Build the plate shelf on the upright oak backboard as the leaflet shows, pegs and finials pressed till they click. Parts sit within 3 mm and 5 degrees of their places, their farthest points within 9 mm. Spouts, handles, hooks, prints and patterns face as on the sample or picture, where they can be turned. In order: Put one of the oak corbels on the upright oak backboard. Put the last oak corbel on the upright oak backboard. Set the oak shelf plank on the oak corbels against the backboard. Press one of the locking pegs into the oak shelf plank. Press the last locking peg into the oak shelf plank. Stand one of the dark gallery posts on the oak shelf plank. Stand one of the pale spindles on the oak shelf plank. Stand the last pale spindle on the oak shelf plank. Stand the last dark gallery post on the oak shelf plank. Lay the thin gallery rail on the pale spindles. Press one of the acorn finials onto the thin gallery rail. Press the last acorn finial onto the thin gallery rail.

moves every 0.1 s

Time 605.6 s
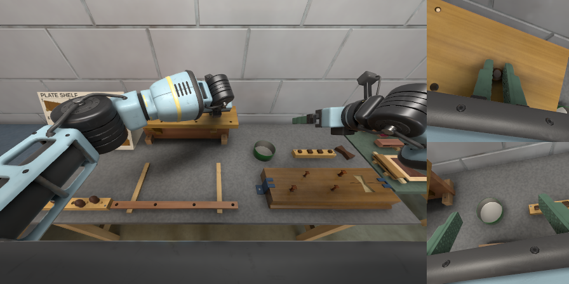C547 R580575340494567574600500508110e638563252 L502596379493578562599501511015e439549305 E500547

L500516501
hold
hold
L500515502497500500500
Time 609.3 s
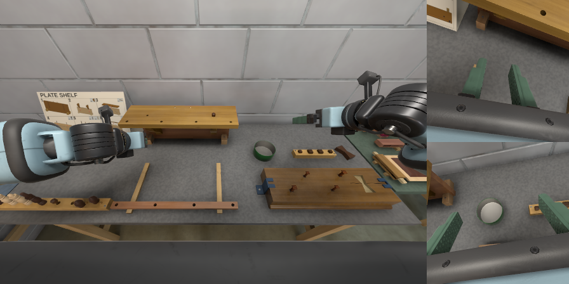C547 R580575340494567574600500508110e638563251 L435596336492573568599500511033e366549266 E500547

L452510475501499501500
L452510476
L452510475501500500500
L452509475502500500500
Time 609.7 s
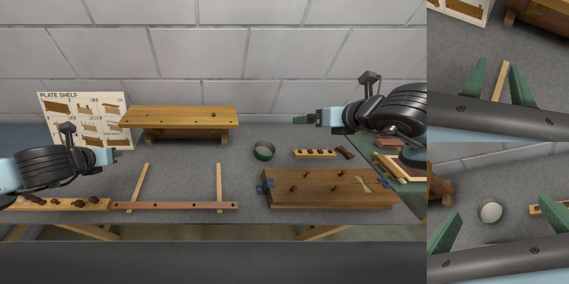C547 R580575340494567574600500508110e638563251 L411601324491571570599500512033e355549240 E500547

L452509475
L453510476501500500500
L453510476502500500500
L452510475e507494445
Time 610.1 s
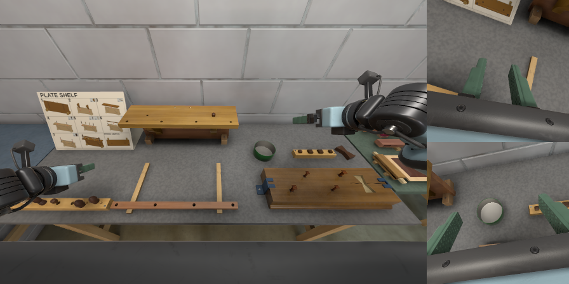C547 R580575340494567574600500508110e638563251 L391605314492569571599500512033e353546213 E500547

L452509475501500500500e509492449
L452509476502500500500e511490457
L452510475
L453510475501499500500
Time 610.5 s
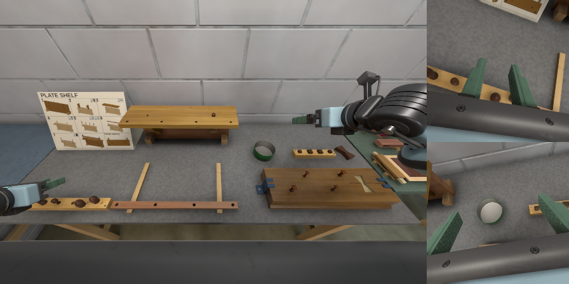C547 R580576340494567574600500508110e638563251 L373609305492568573599500511033e358542194 E500547

L456511477502499500500
L465521482
L477531488
L489536495
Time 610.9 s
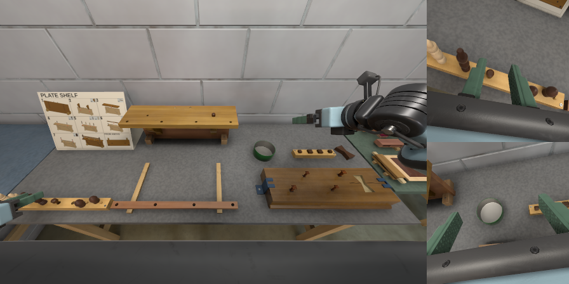C547 R580575340494567574600500508110e638563251 L355618296491567574599500512033e360540189 E500547

L497534499e499531501
L500521501
hold
hold
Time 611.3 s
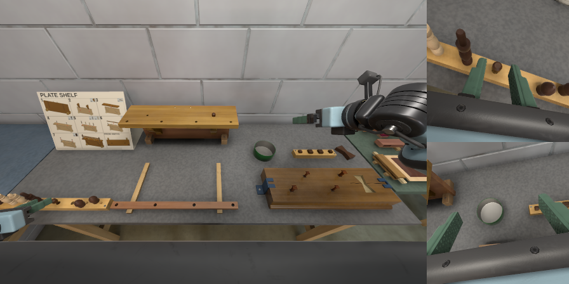C547 R580575340494567574600500508110e638563251 L354627295491567574599500512033e359549190 E500547

hold
L501506504
L501511509499501500500
L500513511
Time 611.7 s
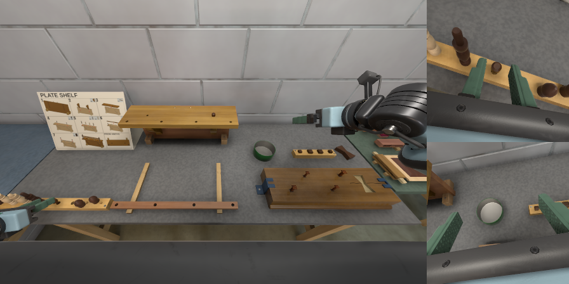C547 R580575340494567574600500508110e638563251 L354629297491567574599500512033e358550192 E500547

L499513509
L499510506
L500507504
L500504502
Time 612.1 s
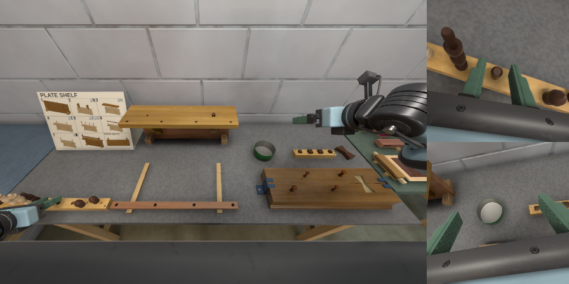C547 R580575340494567574600500508110e638563251 L354633300492567573599500511033e357554195 E500547

hold
hold
L500500500500500500467
hold
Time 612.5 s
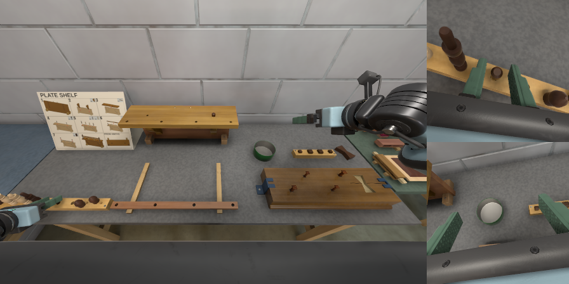C547 R580575340494567574600500508110e638563251 L354634300492567573599500511025e357554196 E500547

hold
hold
hold
hold
L500487500
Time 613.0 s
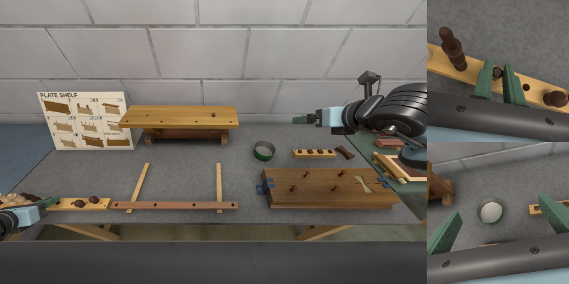C547 R580575340494567574600500508110e638563251 L354633300492567573599500511015e357554196 E500547

L501472500
L502461500
L504457503
L514460513
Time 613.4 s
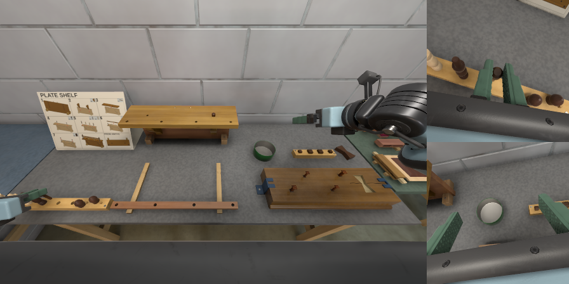C547 R580575340494567574600500508110e638563251 L355617301491568573599500511015e358544193 E500547

L525468522
L533474529500501500500
L535477531
L537477532500501500500
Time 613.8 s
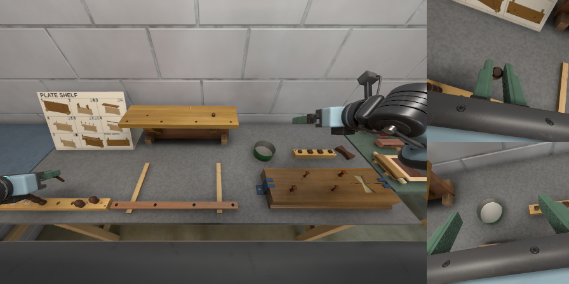C547 R580575340494567574600500508110e638563251 L370606313492568573599500510015e356544200 E500547

L537477532501501500500
L537478532501501500500
L537478532500501500500
L537477532500501500500
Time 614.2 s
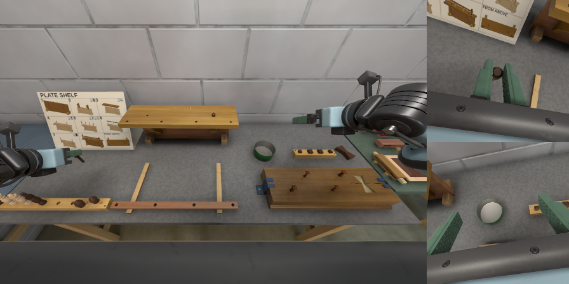C547 R580575340494567574600500508110e638563251 L386596327493567574600500509015e353546217 E500547

L537477531500501500500
L537477531500501500500
L537478532500501500500
L536479532500501500500
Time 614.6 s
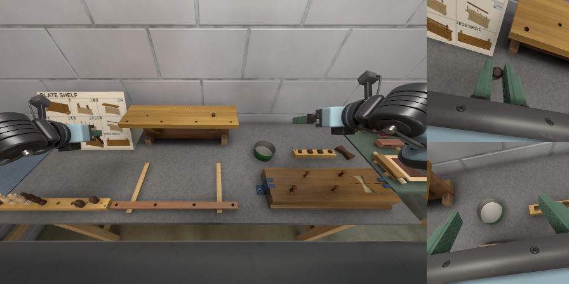C547 R580575340494567574600500508110e638563251 L402587340494567574600500508015e354547238 E500547

L536479533501501500500e514493550
L534481535501501500500
L531486538500501500500
L528492542500501500500
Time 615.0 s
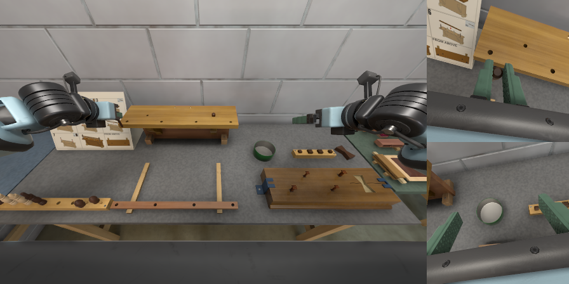C547 R580575340494567574600500508110e638563251 L416580356495567574600500506015e362544259 E500547

L525496544
L523501544501501500500
L521505542e527499535
L517509535
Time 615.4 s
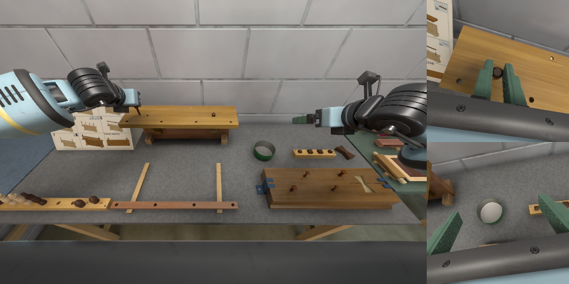C547 R580575340494567574600500508110e638563251 L426581374496567574600500505015e373544276 E500547

L512510526
L505508513
hold
hold
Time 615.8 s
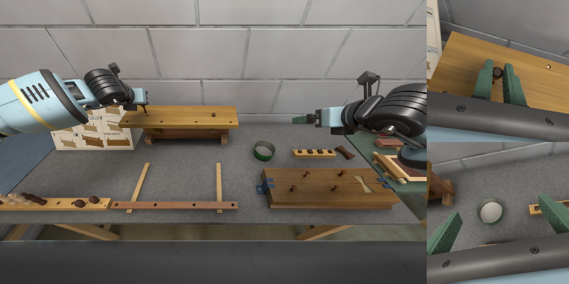C547 R580575340494567574600500508110e638563251 L428583379496567575600500505015e378545281 E500547

hold
L501506500
L501512500500499499500
L501515500
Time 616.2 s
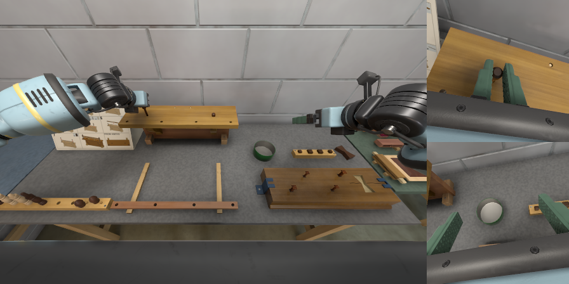C547 R580576340494567574600500508110e638563251 L428586379496567574600500506015e378547281 E500547

L500514500
L500514500
L500515500499500500500
L500516500
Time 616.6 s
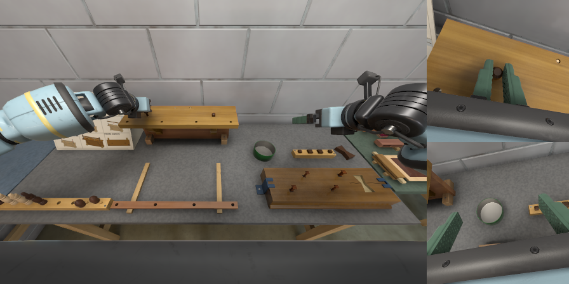C547 R580575340494567574600500508110e638563251 L429592379496567574600500506015e378549282 E500547

L500518501498500500500
L499522501
L499521501497500500500e502504502
L499517501
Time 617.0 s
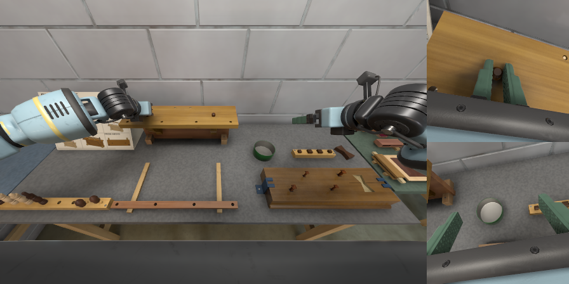C547 R580576340494567574600500508110e638564252 L429596380496567574600499506015e379551283 E500547

hold
hold
hold
L499520501496500499500
L499524502495500499500
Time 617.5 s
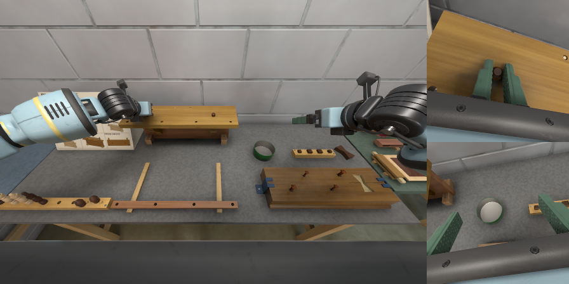C547 R580576341494567574600500508110e638564252 L428596380496567574600499506016e379551283 E500547

L499524502495500500500
hold
hold
hold
L500513501498500500500
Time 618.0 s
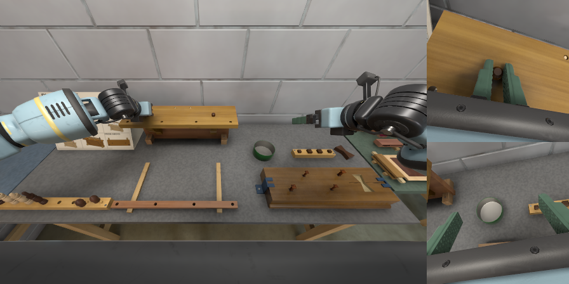C547 R580576341494567574600500508110e638564252 L428596380496567574600500506015e379551283 E500547

L500504500500500500517
L500502500
hold
hold
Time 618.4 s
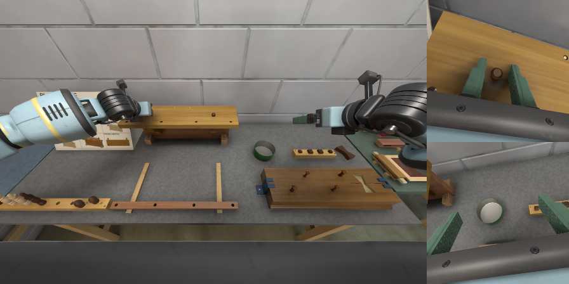C547 R580575340494567574600500508110e638563251 L429596379496566575600500506032e378551282 E500547

L500501499
L500495494
L500486488
L501478483
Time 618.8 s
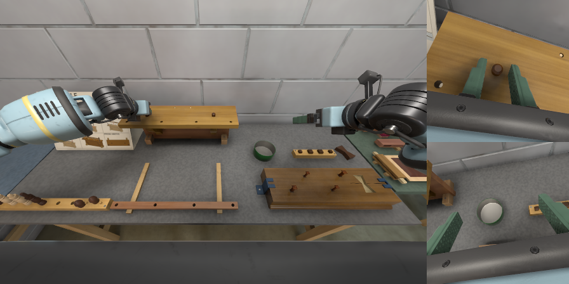C547 R580575340494567574600500508110e638563251 L429592375496567574600500506032e377550280 E500547

L502476482500500500468e491487491
L500483496497502500500
L499494511493503500500
L499508518494503500500
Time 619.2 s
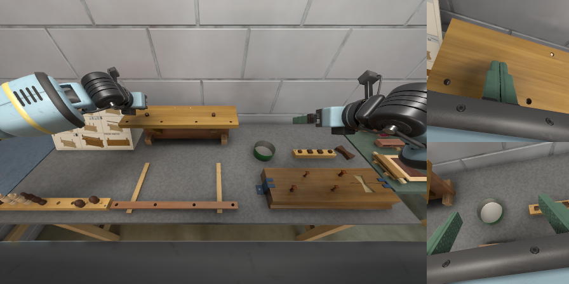C547 R580575340494567574600500508110e638563251 L429586376498571571600500503000e376545280 E500547

L500516517496502500500
L499514509
hold
L500501500
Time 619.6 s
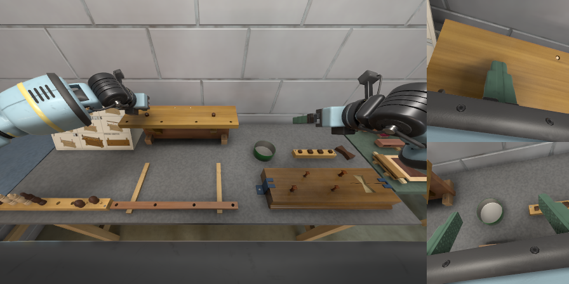C547 R580575340494567574600500508110e638563251 L428590379498572569600500502000e379547282 E500547

hold
L501502500
L501510500
L501518500499500500500
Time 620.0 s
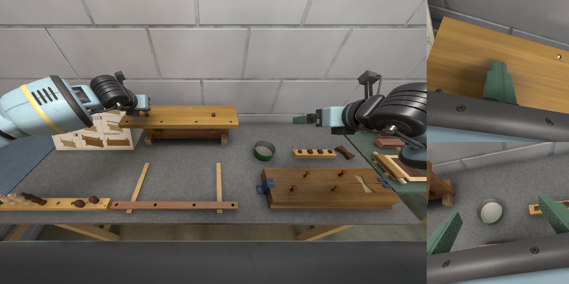C547 R580575340494567574600500508110e638563251 L429593379498573569600500502000e379547282 E500547

L500522500497500500500
L500525501496500500500
L500527501495500500500
hold
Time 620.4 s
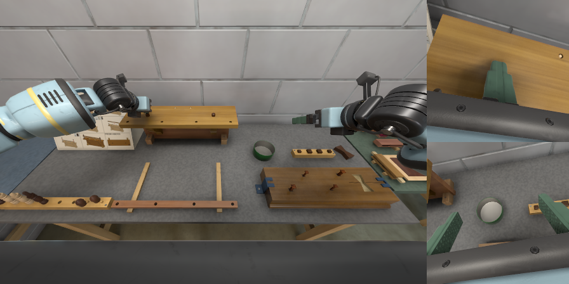C547 R580576341494567574600500508110e638564253 L428593381498572569600500502000e379549284 E500547

hold
hold
L500528501
L500530501494500500500
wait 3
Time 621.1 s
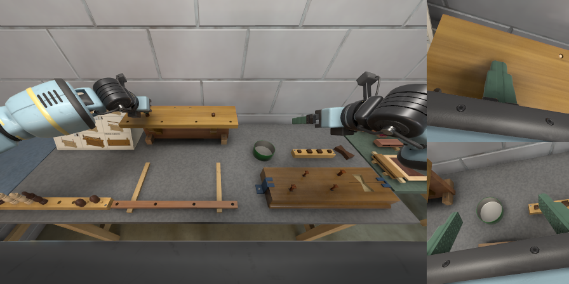C547 R580576341494567574600500508110e638564253 L428593380498572569600500503000e379549284 E500547

L500515500497500500500e501500501
L500501499499500500500e498495498
L500485495499501500500
L498471489500501500535
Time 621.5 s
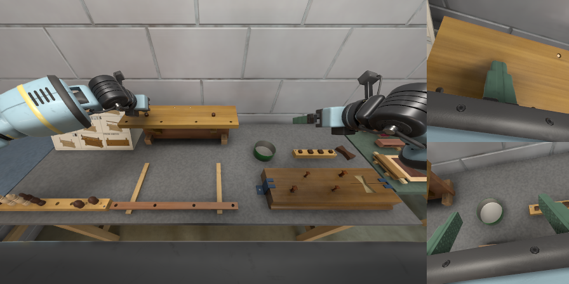C547 R580575340494567574600500508110e638563251 L429591377498572569600500502000e378547281 E500547

L489473479
L478491471500500500500
L467505467500500500500
L462512466
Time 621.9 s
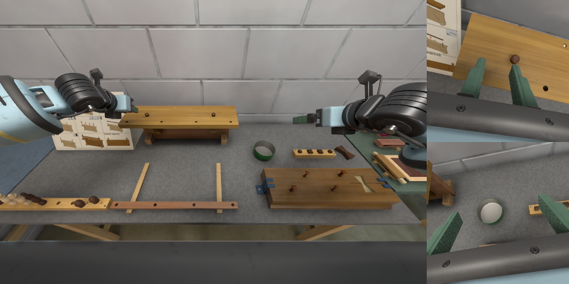C547 R580575340494567574600500508110e638563251 L418585365498571570600500502035e369545271 E500547

L460514465501500500500
L460514464
L461514464
L461515464501500500500
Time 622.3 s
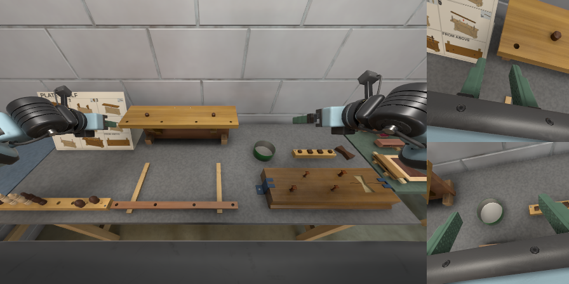C547 R580575340494567574600500508110e638563251 L401590350498570571600500502035e358548250 E500547

L461515464
L460514464
L460513464501501500500
L461514464
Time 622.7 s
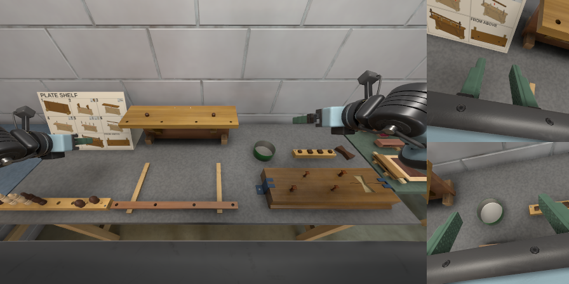C547 R580575340494567574600500508110e638563251 L384596335499569573600500501035e353547228 E500547

L461515464e500498452
L460514465501500500500e503498452
L460513465e506498456
L460513464501500500500e508494460
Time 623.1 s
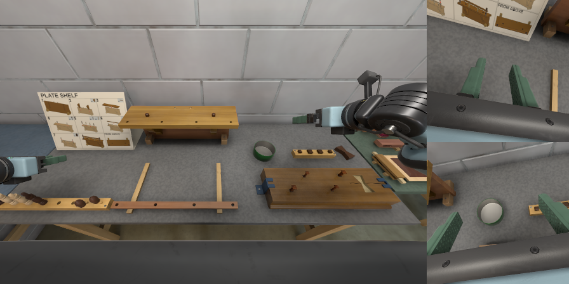C547 R580575340494567574600500508110e638563251 L366601319499568574600500501035e354546207 E500547

L461515463
L461512464501500500500
L461513465
L462513466501500501500e509497477
